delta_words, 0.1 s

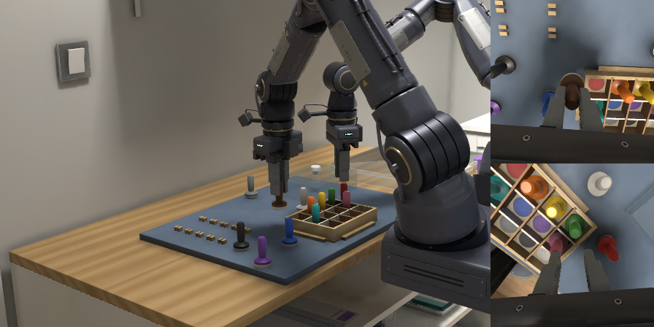R 207 458 1618, 0 100 0, -15 0 99, 28. L 57 453 1506, 0 100 1, 69 0 73, 16. Base. Camera 575, -1 25 97, 100 4 0

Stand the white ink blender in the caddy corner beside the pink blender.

R left 26 down 3 away 32 tipaway 0 L right 42 up 16 near 12 tipaway 0 close 6 B500500500
